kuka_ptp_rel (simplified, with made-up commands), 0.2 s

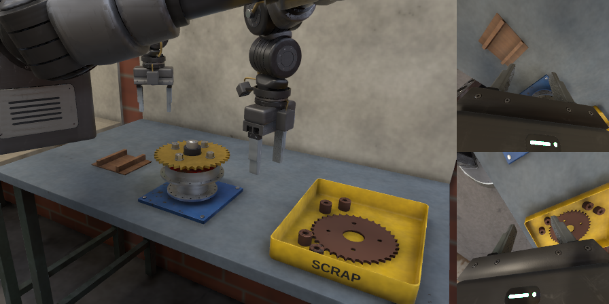R joints 113 42 -118 127 -70 7 69, 429 -285 183, 0 0 -100, 97 23 0, 70. L joints 118 28 -126 126 -58 8 -119, 431 214 183, 0 0 -100, 85 -52 0, 70. Torso joints 751. Base. Camera -54 -786 471, 57 74 -36, 80 -60 3

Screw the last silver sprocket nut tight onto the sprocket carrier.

END
